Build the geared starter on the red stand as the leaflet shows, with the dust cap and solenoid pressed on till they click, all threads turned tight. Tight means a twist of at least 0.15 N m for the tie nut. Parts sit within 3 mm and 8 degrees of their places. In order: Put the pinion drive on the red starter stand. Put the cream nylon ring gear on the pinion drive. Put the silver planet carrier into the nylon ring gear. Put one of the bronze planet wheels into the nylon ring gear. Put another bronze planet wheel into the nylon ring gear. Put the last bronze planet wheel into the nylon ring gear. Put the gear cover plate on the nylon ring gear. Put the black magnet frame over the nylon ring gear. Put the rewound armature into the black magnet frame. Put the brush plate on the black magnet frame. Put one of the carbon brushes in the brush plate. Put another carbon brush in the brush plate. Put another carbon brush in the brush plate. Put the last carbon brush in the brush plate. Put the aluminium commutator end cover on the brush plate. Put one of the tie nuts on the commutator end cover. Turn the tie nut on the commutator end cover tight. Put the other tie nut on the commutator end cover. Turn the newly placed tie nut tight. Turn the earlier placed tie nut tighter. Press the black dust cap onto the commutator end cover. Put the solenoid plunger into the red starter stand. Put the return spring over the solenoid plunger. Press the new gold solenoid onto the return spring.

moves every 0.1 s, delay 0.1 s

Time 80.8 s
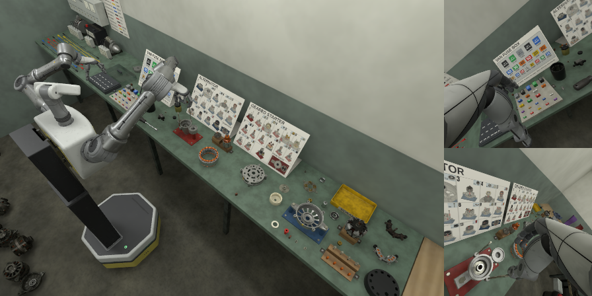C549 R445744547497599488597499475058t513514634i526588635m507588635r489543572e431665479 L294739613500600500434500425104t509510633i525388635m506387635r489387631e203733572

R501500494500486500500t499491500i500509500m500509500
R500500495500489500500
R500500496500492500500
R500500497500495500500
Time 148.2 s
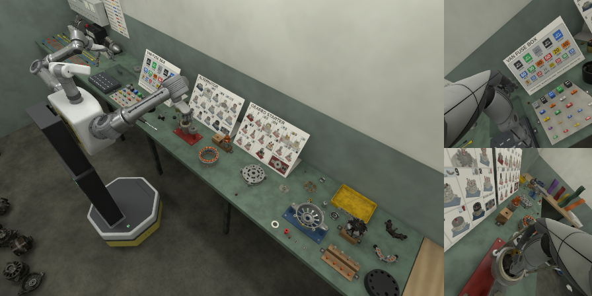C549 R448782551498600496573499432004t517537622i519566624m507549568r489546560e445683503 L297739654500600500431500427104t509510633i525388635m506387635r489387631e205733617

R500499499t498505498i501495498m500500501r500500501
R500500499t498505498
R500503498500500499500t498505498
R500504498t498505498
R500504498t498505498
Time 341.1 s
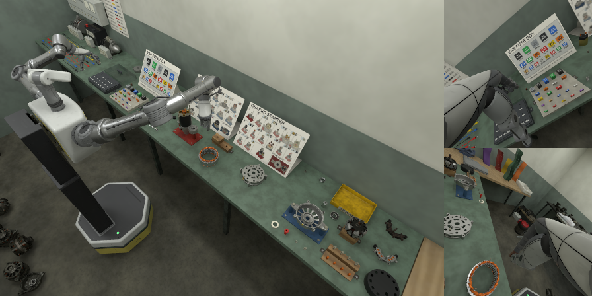C549 R482741497500600494504494400000t517541634i517561636m507547573r489545564e433681455 L274738642500600500433500426104t509510633i525388635m506387635r489387631e184733600

B510567499
B511568499
B511566500
B510564500
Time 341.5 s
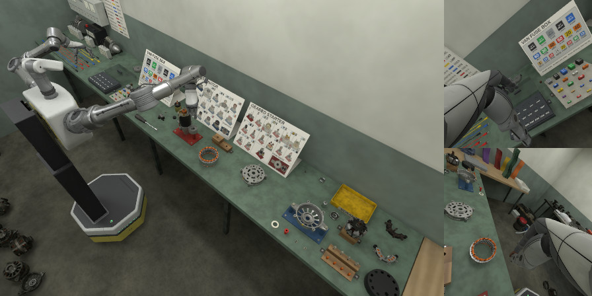C549 R461740523501600494504494400000t517541634i517561636m507547573r489545564e409681484 L252739668500600500433500426104t509510633i525388635m506387635r489387631e161733629

B510561500
B509557500
B508551500
B507544499
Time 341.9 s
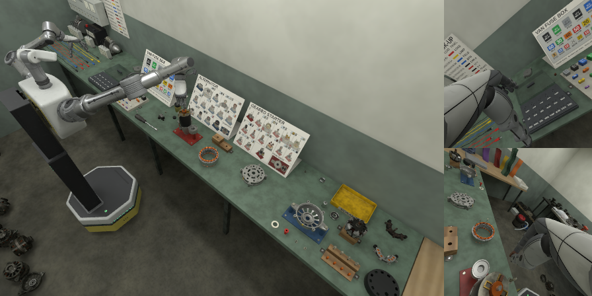C549 R445740543501600494504494400000t517541634i517561636m507547573r489545564e393681503 L236739689500600500433500426104t509510633i525388635m506387635r489387631e145733649

B506536499
B504527500
B503518500
B502509500
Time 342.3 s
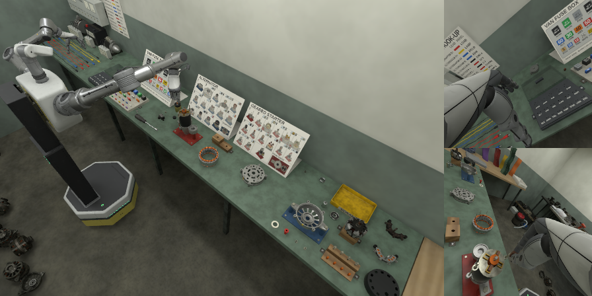C549 R437740553501600494504494400000t517541634i517561636m507547573r489545564e385681513 L228739698500600500433500426104t509510633i525388635m506387635r489387631e137732659

hold
hold
hold
hold
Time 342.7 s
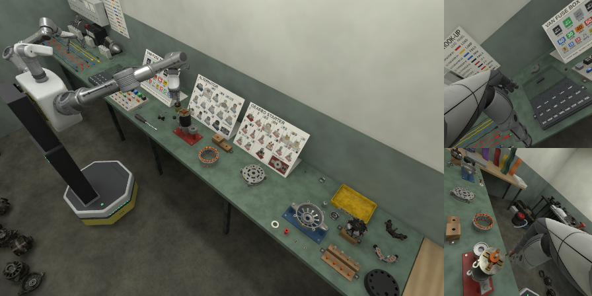C549 R437741553500600494504494400000t517541634i517561636m507547573r489545564e385681514 L228738698500600500433500426104t509510633i525388635m506387635r489387631e137732659

hold
hold
hold
hold
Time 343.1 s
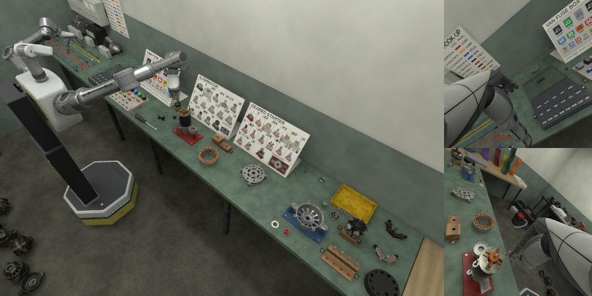C549 R437740553501600494504494400000t517541634i517561636m507547573r489545564e385681514 L228739699500600500433500426104t509510633i525388635m506387635r489387631e137733659

R502512496
R504525494
R504529495
R501525497
